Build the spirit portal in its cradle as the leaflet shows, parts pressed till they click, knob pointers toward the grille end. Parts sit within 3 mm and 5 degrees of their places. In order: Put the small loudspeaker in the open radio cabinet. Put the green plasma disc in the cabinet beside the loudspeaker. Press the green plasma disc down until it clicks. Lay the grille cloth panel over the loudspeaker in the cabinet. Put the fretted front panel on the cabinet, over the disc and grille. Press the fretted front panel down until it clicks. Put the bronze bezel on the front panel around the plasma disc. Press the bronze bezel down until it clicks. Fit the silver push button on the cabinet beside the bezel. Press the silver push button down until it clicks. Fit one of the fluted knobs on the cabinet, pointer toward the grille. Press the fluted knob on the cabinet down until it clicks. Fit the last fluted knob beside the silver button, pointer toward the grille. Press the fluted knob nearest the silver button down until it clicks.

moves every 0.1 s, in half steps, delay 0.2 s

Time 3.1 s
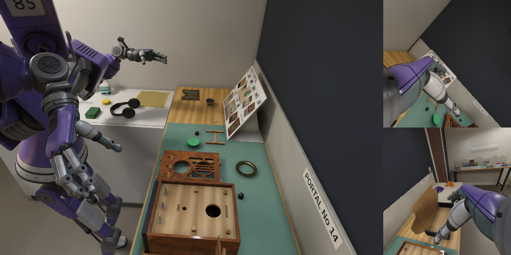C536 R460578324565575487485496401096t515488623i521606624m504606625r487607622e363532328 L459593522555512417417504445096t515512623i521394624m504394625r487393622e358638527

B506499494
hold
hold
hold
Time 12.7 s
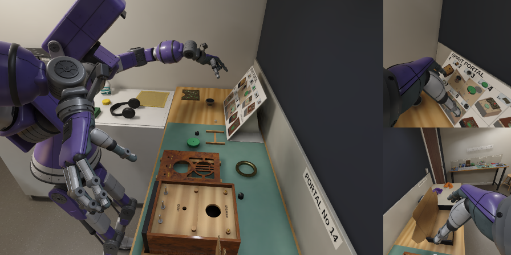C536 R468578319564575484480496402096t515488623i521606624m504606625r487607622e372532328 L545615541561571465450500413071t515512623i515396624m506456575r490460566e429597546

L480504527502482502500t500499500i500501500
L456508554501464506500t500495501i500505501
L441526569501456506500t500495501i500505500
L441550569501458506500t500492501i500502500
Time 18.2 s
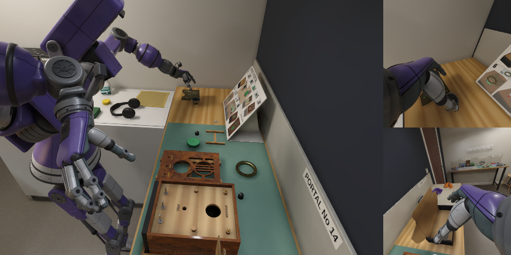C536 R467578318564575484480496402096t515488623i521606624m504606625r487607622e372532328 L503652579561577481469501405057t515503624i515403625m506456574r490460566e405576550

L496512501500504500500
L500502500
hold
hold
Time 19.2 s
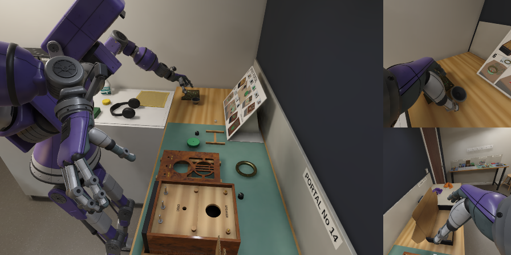C536 R467578319564575484480496402096t515488623i521606624m504606625r487607622e372532328 L500660580559577476462500408057t515503624i515403625m506456574r490460566e404581551

L523534488
L520530492500496500500
L520526494
L517524495
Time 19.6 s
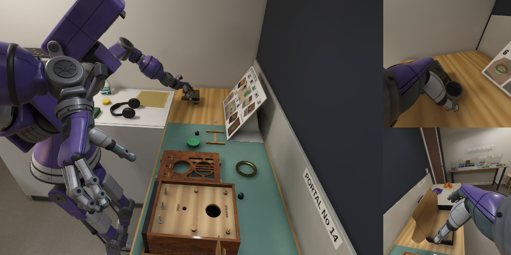C536 R467578319564575484480496402096t515488623i521606624m504606625r487607622e372532328 L506671576561578485476500403057t515503624i515403625m506456574r490460566e412590550

L511514496
L504506499
hold
hold
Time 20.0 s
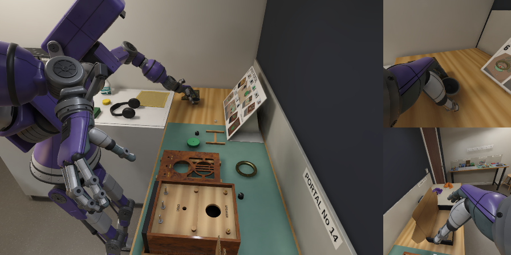C536 R467578319564575484480496402096t515488623i521606624m504606625r487607622e372532328 L509675575561578485476500403057t515503624i515403625m506456574r490460566e415593550

hold
Lt500494500i500505500
hold
Lt500495500i500505500
Lt500495500i500504500
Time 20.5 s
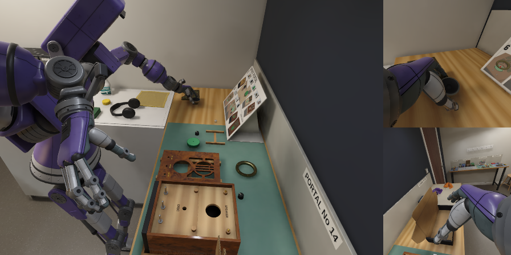C536 R467578319564575484480496402096t515488623i521606624m504606625r487607622e372532328 L509675575561578485476500403053t515500624i515406626m506456574r490460566e415594550

Lt500495500i500505500
Lt500495500i500505500
Lt500495500i500505500
Lt500496500i500505500
Lt500496500i500505500
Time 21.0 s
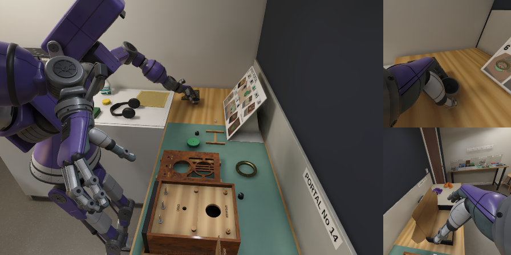C536 R467578319564575484480496402096t515488623i521606624m504606625r487607622e372532328 L509675575561578485476500403043t515493624i515413625m506456574r490460566e415594550

Lt500496500i500505500
Li501500500
Li500504500
Lt501492499i501509499m500500497r500500498
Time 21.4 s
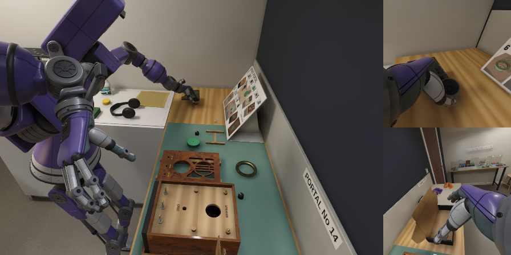C536 R467578319564575484480496402096t515488623i521606624m504606625r487607622e372532328 L509675575561578485476500403036t515489624i515418625m506456574r490460566e415594550

Lt501487499i501515499r500500497
Lm500500497
Lt501485498i501516498m500500497r500500497
Lm500500497r500500497
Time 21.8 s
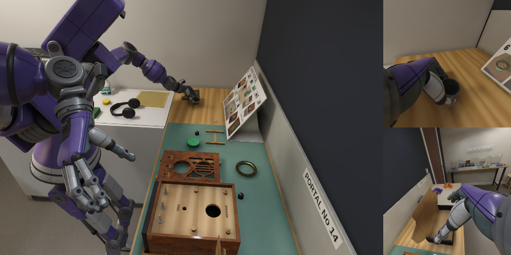C536 R467578319564575484480496402096t515488623i521606624m504606625r487607622e372532328 L509675575561578485476500403034t515488624i515420626m506456571r490460563e415594550

Lm500500497
Lm500500497r500500497
L501484496
L500458490500504500500t501484498m500500497r500499497
L502436472500510500500
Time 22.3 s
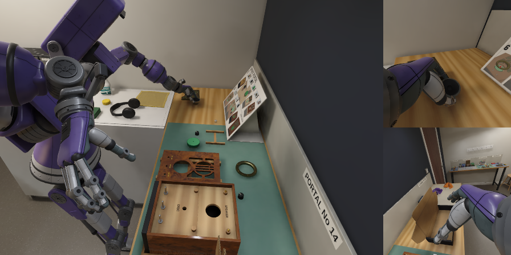C536 R467578319564575484480496402096t515488623i521606624m504606625r487607622e372532328 L509675575561578485476500403034t515488624i515420625m506456568r490460560e415594550

L503426446500518500500m500500497r500499498
L507428420500522500500
L505442407500524500500
L507456399500524500500m500499499r500499499
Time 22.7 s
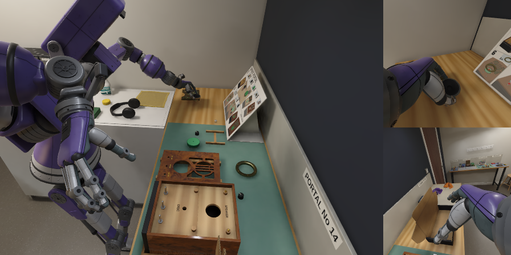C536 R467578319564575484480496402096t515488623i521606624m504606625r487607622e372532328 L509663569560578481470500405034t515488624i515420625m506456564r490459557e410587551

L508462395500522500500
L508468393498520500500
L506472391498520500500
L506476391498520500500
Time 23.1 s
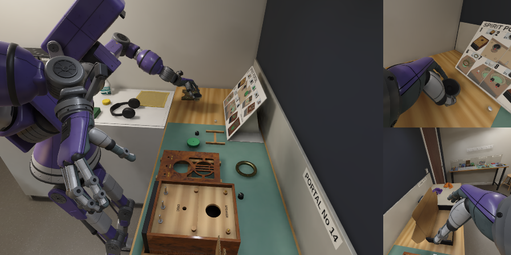C536 R467578319564575484480496402096t515488623i521606624m504606625r487607622e372532328 L511652545556578471454501411035t515488624i515420625m506455563r490458556e407582551

L509476389500520500500
L508480393500518500500
L508482391500520500500
L506484391498520500500
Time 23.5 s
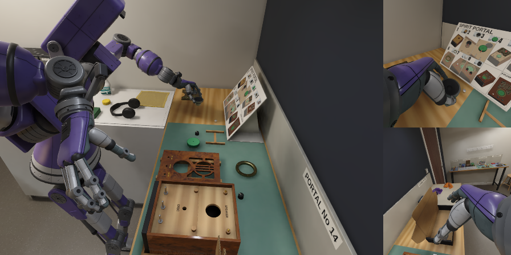C536 R467578319564575484480496402096t515488623i521606624m504606625r487607622e372532328 L512647522551578464442501419035t515488624i515420625m506455563r490458556e410586551

L506484391498518502500
L507484387500518500500
L509486389500518500500
L507488387498518500500
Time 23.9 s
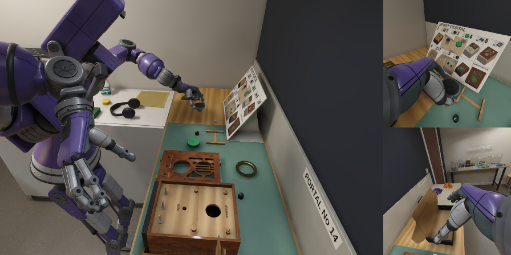C536 R467578319564575484480496402096t515488623i521606624m504606625r487607622e372532328 L513644502546578458433500426035t515488624i515420625m506455563r490458556e416591550

L507488389498518500500e570548468
L507490389500518500500e573546462
L509490389500518500500e577544453
L507492387500516500500e578544447
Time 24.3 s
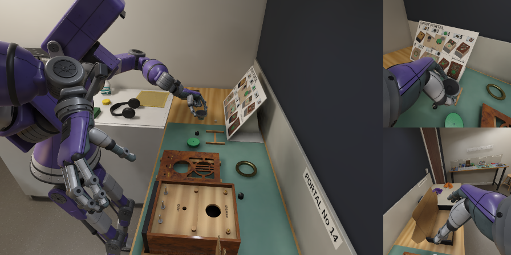C536 R467578319564575484480496402096t515488623i521606624m504606625r487607622e372532328 L514641479541578452424500435035t515488624i515420625m506455563r490458556e429602545

L507492387500516500500e578540439
L507492387500518500500e575536434
L509492389498518500500e570530429
L507494389498518500500e567526424
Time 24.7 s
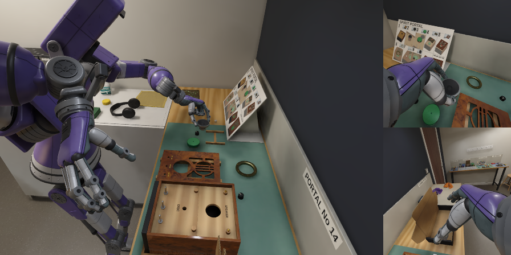C536 R467578319564575484480496402096t515488623i521606624m504606625r487607622e372532328 L516639452534578447416500446035t515488624i515420625m506455563r490458556e449613531

L507494389500518500500e561520421
L507494389500518498500e556516418
L507494387500518498500e553512413
L508498391500516500500e544508415
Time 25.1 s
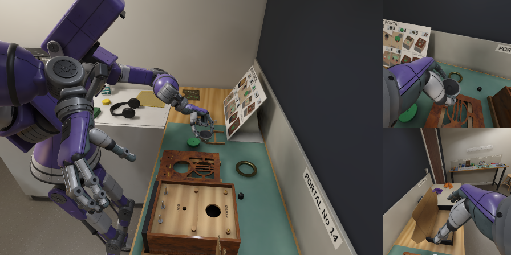C536 R467578319564575484480496402096t515488623i521606624m504606625r487607622e372532328 L517638432527578444410500456035t515488624i515420625m506455563r490458556e460617519

L507496387498518500500e541504412
L507496387498518500500e534500413
L506500391500518500500e530498414
L507496387500520500500e525494411
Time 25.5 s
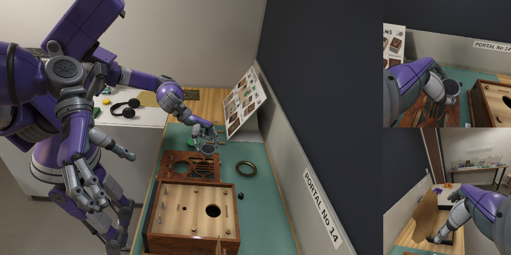C536 R467578319564575484480496402096t515488623i521606624m504606625r487607622e372532328 L518637408520578440405500468035t515488624i515420625m506455563r490458556e470618500

L507500389500520500500e518494412
L508500391498520500500e514490415
L509504387498522500500e510488414
L508506391498526500500e505486415
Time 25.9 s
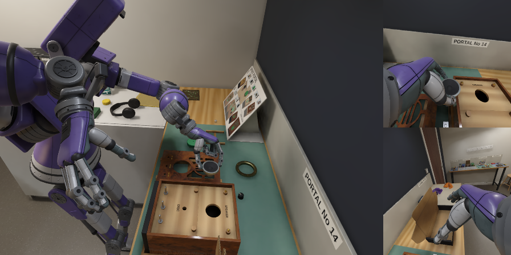C536 R467578319564575484480496402096t515488623i521606624m504606625r487607622e372532328 L520637384512578439402500481035t515488624i515420625m506455563r490458556e475617482

L509510400498528500500e500486422
L508518420498524500500
L506526450498514498500
L503528478500506498500e497498483
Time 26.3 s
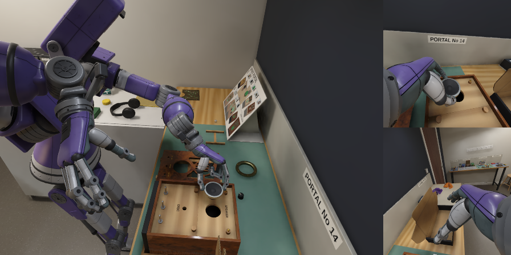C536 R467578319564575484480496402096t515488623i521606624m504606625r487607622e372532328 L521639361500578437400500500035t515488624i515420625m506455563r490458556e476614464

hold
hold
hold
hold
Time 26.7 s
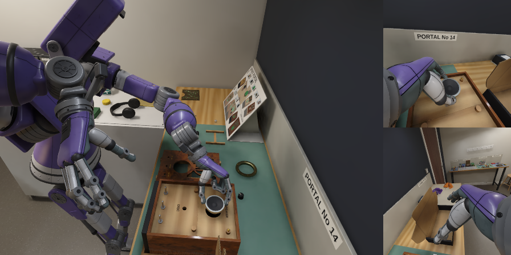C536 R467578319564575484480496402096t515488623i521606624m504606625r487607622e372532328 L521643354496578437400501506035t515488624i515420625m506455563r490458556e476613458

hold
L500502500
L500508502498500502500
L499510504
L499510504
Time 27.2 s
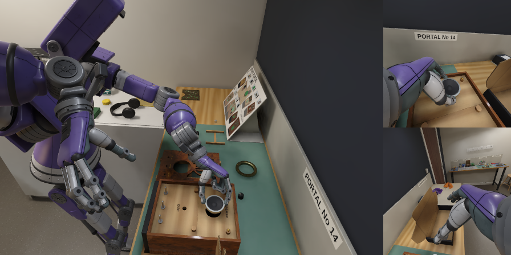C536 R467578319564575484480496402096t515488623i521606624m504606625r487607622e372532328 L521643354496578437400500506035t515488624i515420625m506455563r490458556e476614459

L500510502
L500512502
L500512500
L500510500
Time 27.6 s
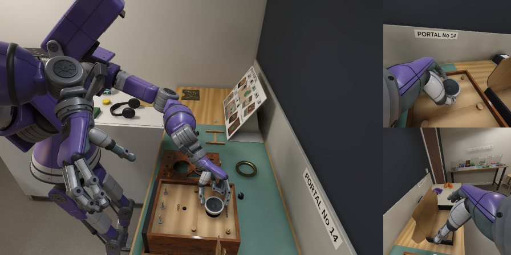C536 R467578319564575484480496402096t515488623i521606624m504606625r487607622e372532328 L521646355496577436400500506035t515488624i515420625m506455563r490458556e475616459

L500510500
L500512500
L500512500
L500510500t500484498r500499500
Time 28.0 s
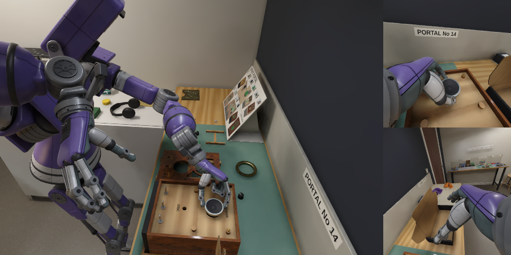C536 R467578319564575484480496402096t515488623i521606624m504606625r487607622e372532328 L521648355496577436400500506035t515488624i515420625m506455563r490458556e475617459

L500510500
L500510500
L500508500
L500506500
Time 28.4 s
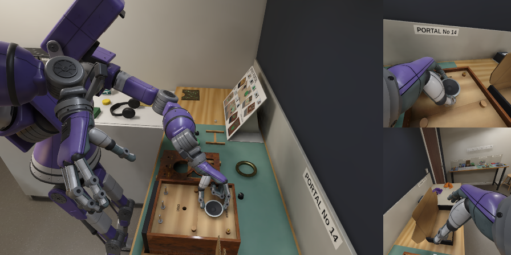C536 R467578319564575484480496402096t515488623i521606624m504606625r487607622e372532328 L521651355496577436400500506035t514488624i515420625m506455563r490457556e474618459

L500508500
L500500500
hold
hold
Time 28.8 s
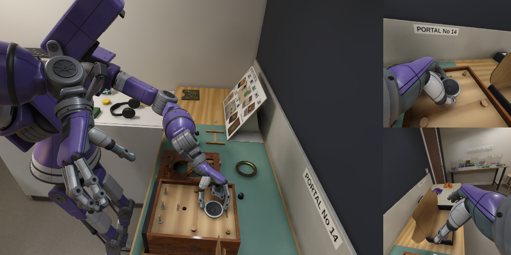C536 R467578319564575484480496402096t515488623i521606624m504606625r487607622e372532328 L521651355496577436400500507035t515488624i515420625m506455563r490457556e474618459

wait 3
Lt500489499i501511499
Lt500497500i500503500
Lt500501500i500499500
Lt500501500i500499500
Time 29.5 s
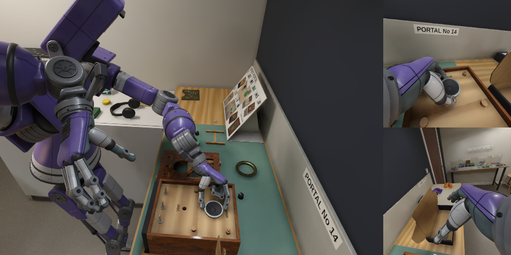C536 R467578319564575484480496402096t515488623i521606624m504606625r487607622e372532328 L521651355496577436400500506035t515488624i515420625m506455563r490457556e474618459

Lt500502500i500498500
Lt500502500i500498500
Lt500506500i500494500m500501502r500501502
Lt500513500i500489500m500501506r500502506
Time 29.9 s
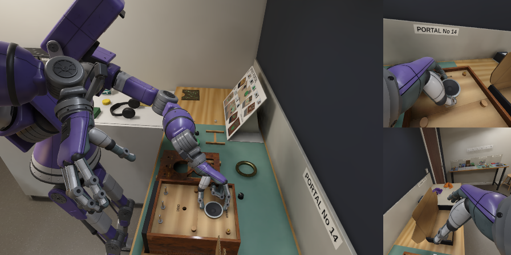C536 R467578319564575484480496402096t515488623i521606624m504606625r487607622e372532328 L521651355496577436400500506038t515490624i515418625m506455563r490457556e474618459

Lt500514500i500486500r500503507
Lm500500506r500502506
Lt500504500m500500506r500501504
Lm500500505r500500503
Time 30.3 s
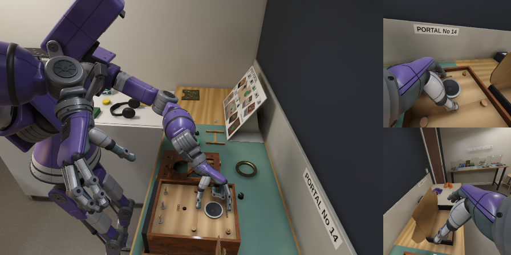C536 R467578319564575484480496402096t515488623i521606624m504606625r487607622e372532328 L521651355496577436400500506058t515503624i514404626m506456568r490459562e474618459

L500494502
L500470512500502500500
L500446531500506500500m500500501
L499444563500512500500
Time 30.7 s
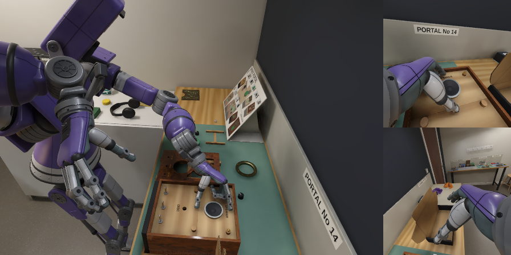C536 R467578319564575484480496402096t515488623i521606624m504606625r487607622e372532328 L521649356496577436400500507061t515505624i514402625m506456574r490460566e475618460

L495456593500516500500e514478601
L495470611500516500500e505480615
L494478617500514500500e494484619
L494488617502514500500e482488615
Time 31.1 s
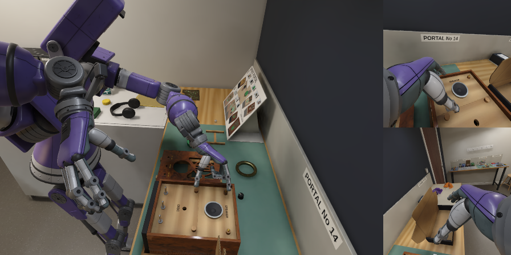C536 R467578319564575484480496402096t515488623i521606624m504606625r487607622e372532328 L520639370491577437401500515061t515505624i515402625m506456574r490460566e477614472

L494494615502514502500e475486611
L494496617500514502500e467484608
L494500619500514500500e460484604
L494504617500514500500e453484597
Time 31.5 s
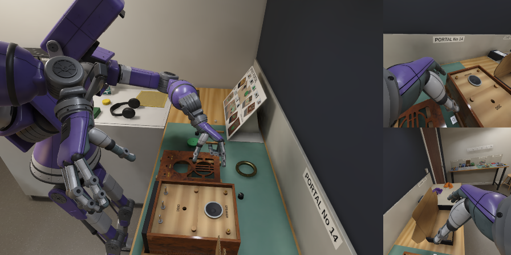C536 R467578319564575484480496402096t515488623i521606624m504606625r487607622e372532327 L519637394485577438403500524061t515505624i515402625m506456574r490460566e474611496

L494506615500512502500
L494508615500512502500
L494512617502512500500
L494514615502514500500
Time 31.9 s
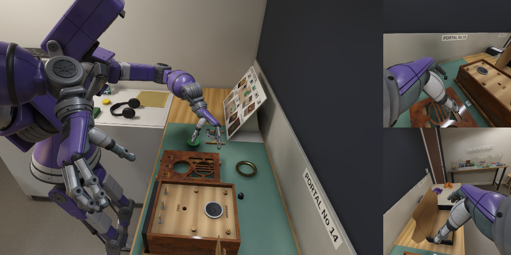C536 R467578319564575484480496402096t515488623i521606624m504606625r487607622e372532328 L517638419480577440405500532061t515505624i515402625m506456574r490460566e464608517

L494520617502514500500
L495522613500514500500
L495528613500514500500
L495536611500514500500
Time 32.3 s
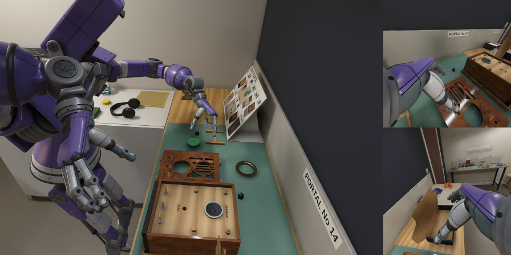C536 R467578319564575484480496402096t515488623i521606624m504606625r487607622e372532327 L516641443474578443409500541061t515505624i515402625m506456574r490460566e452607531

L494544607500514500500e467502522
L496556599500514500500
L496566587500514500500
L497568563502512500500
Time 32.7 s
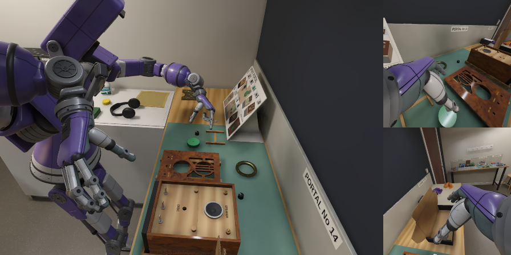C536 R467578319564575484480496402096t515488623i521606624m504606625r487607622e372532328 L514649466469577445413500549061t515505624i515402625m506456574r490460566e443607537

L499556536502508500500
L499534516
hold
hold
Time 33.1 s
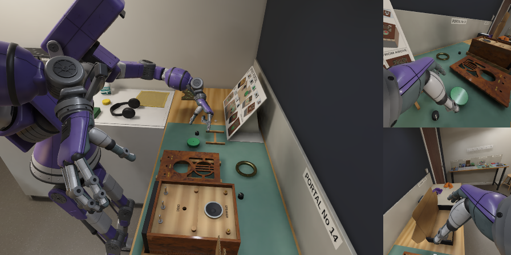C536 R467578319564575484480496402096t515488623i521606624m504606625r487607622e372532328 L514661478465577447417500555061t515505624i515402625m506456574r490460566e441611537

hold
hold
L486522487500490500500
L475544474500480500500
L470552469500476500500
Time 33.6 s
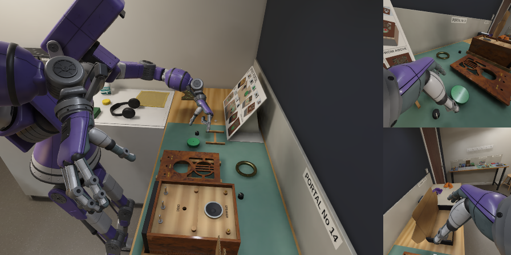C536 R467578319564575484480496402096t515488623i521606624m504606625r487607622e372532328 L514662478465578447416500555061t515505624i515402625m506456574r490460566e441612537

L475542472500478498500
L481536476
L488528481
L492526482
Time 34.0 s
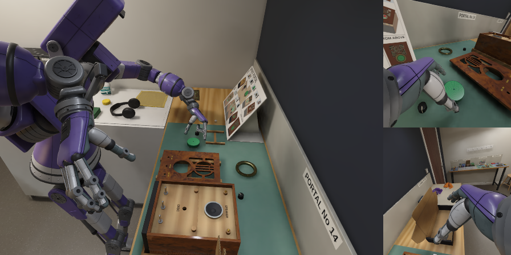C536 R467578319564575484480496402096t515488623i521606624m504606625r487607622e372532328 L508672472474578443409500541061t515505624i515402625m506456574r490460566e435613539

L493524482
L494516489e505502497
hold
hold
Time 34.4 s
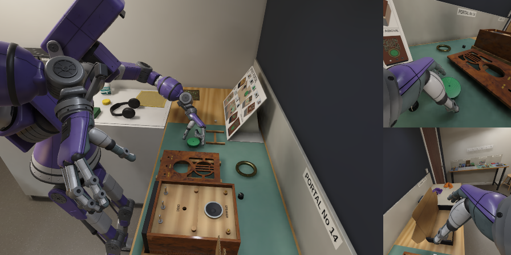C536 R467578319564575484480496402096t515488623i521606624m504606625r487607622e372532328 L507677468474578443409500541061t515505624i515402625m506456574r490460566e435615538

hold
hold
Lt500495500i500505500
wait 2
Lt500496500i500504500
Lt500495500i500504500
Li500504500
Lt500496500i500504500
Lt500496500i500504500
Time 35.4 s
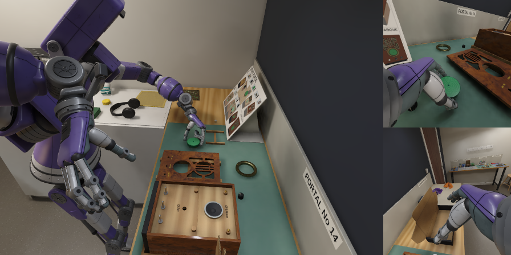C536 R467578319564575484480496402096t515488623i521606624m504606625r487607622e372532328 L506677468474578443409500541048t515496624i515410625m506456574r490460566e436615538

Lt500496500i500504500
Lt500496500i500504500
Lt500496500i500504500
Lt500501500i500501500
Lt501490500i501511500m500500498r500500499
Lt501478498i502521498m500500497r500500497
Lt502470495i503529495m500500497
Lm500500497r500500497
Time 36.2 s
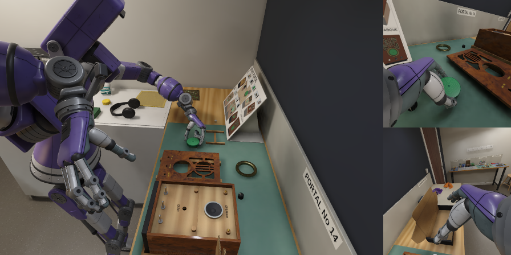C536 R467578319564575484480496402096t515488623i521606624m504606625r487607622e372532328 L506677468474578443409500541040t515492625i515417626m506456573r490460565e436615538

Lt502470495i503530494m500500497r500500497
Lm500500497
Lm500500497r500500497
Lm500500497
Lm500500497r500499497
L500484500
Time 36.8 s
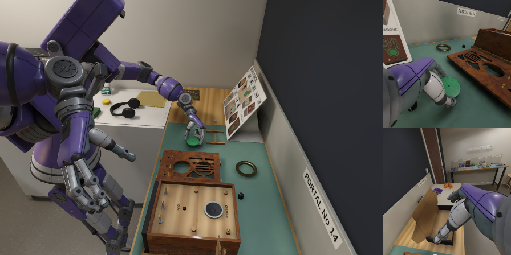C536 R467578319564575484480496402096t515488623i521606624m504606625r487607622e372532328 L506677468474578443409500541038t515490625i515417626m506456567r490460560e436615538

L500458498m500500497r500499498
L500432492500498500500
L500414480500494500500
L498406463498490500500m500499499r500499499
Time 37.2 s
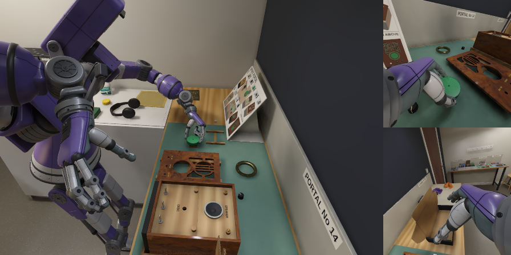C536 R467578319564575484480496402096t515488623i521606624m504606625r487607622e372532328 L506672468475578443409500541038t515490625i515417626m506456564r490458557e435613539

L495408444498490502500
L493416427500488502500
L494430413500488500500
L493440405498488500500
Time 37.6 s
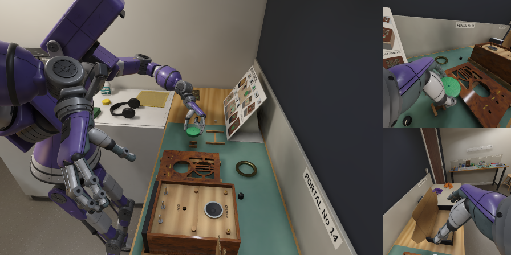C536 R467578319564575484480496402096t515488623i521606624m504606625r487607622e372532328 L506653459478578441406500535039t515490625i515417626m506455563r490458556e435606542

L492452400498488502500e554504466
L491458396500486500500
L492464392500486500500
L492472392500486500500
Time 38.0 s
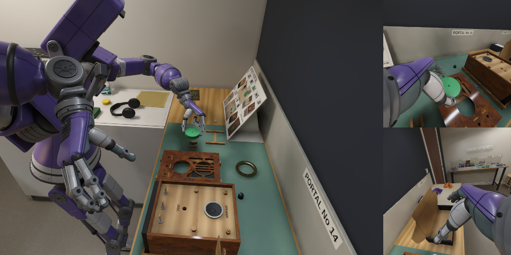C536 R467578319564575484480496402096t515488623i521606624m504606625r487607622e372532328 L504641438483578439404500527039t515490625i515417626m506455563r490457556e444605537

L493476388498486500500
L492480390498486500500
L490484390500488500500e566522399
L490490390500488500500e561516392
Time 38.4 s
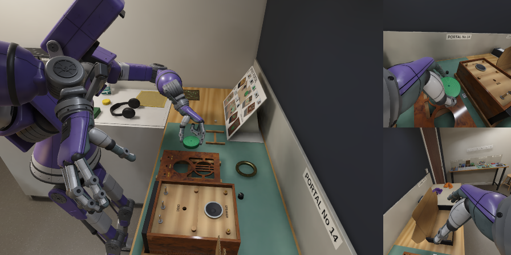C536 R467578319564575484480496402096t515488623i521606624m504606625r487607622e372532328 L503635415490578438401500517039t515490625i515417626m506455563r490457556e458611523

L491494386500486500500e553516382
L489498385500486500500e542516376
L491500386500486500500e530512374
L491510388500486500500e520512375
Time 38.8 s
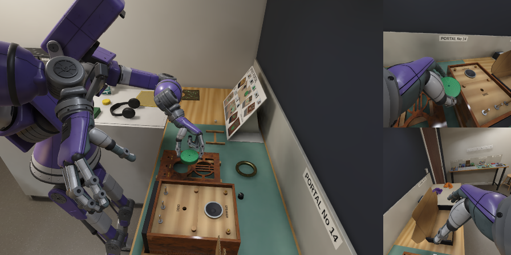C536 R467578319564575484480496402096t515488623i521606624m504606625r487607622e372532328 L501633392495578437400500508039t515490625i515417626m506455563r490457556e471615501

L491514388500486500500e510510375
L489524394500486500500e498512383
L491536404500484500500e487516395
L492546429498486498500e482520421
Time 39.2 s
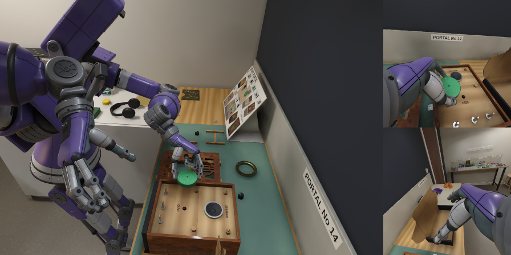C536 R467578319564575484480496402096t515488623i521606624m504606625r487607622e372532328 L500635369501578437400500498039t515490625i515417626m506455563r490457556e476618475

L494548460498492498500e486514458
L499534487500496500500e497504487
L500518498e500498498
hold
